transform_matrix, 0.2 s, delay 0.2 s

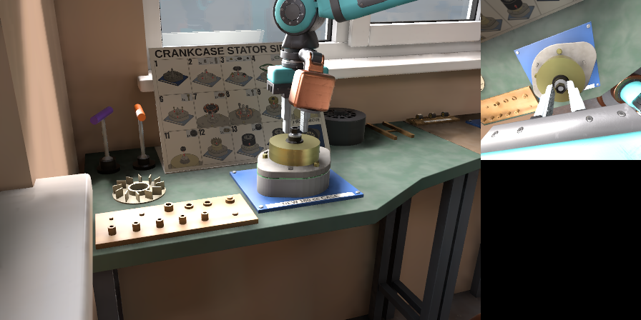R 627 -180 133, 0 0 -100, -94 -35 0, 26. Base. Camera 611 691 396, 14 -92 -36, -99 -14 -1
matrix: 0.353 -0.936 0.004 0.627 -0.936 -0.353 0.001 -0.180 0.000 -0.005 -1.000 0.133; gripper: 0.026
base: 0.000 0.000 0.000

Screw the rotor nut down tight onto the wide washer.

matrix: 0.412 -0.911 -0.003 0.626 -0.911 -0.412 0.002 -0.180 -0.003 0.002 -1.000 0.133; gripper: 0.000
